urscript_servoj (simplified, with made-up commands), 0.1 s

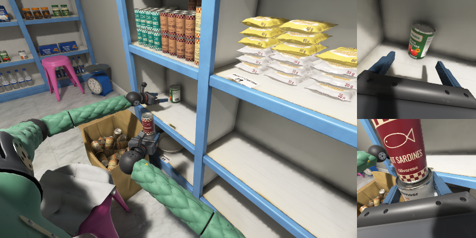R joints 51 -5 -90 105 -25 -70 -106, 548 450 518, 78 61 -13, 61 -79 0, 67. L joints 4 66 -4 90 -129 17 15, 825 764 499, 96 4 -28, 4 -100 0, 100. Torso joints 250. Camera 214 -181 1080, 52 65 -56, 78 -63 -1
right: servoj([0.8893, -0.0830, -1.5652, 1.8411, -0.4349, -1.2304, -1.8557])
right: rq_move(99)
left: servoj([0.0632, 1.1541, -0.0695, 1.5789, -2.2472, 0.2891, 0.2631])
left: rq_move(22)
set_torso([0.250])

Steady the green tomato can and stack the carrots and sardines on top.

right: servoj([0.8902, -0.0830, -1.5645, 1.8430, -0.4345, -1.2311, -1.8567])
right: rq_move(123)
left: servoj([0.1529, 1.1408, -0.1601, 1.5158, -2.2000, 0.1906, 0.2012])
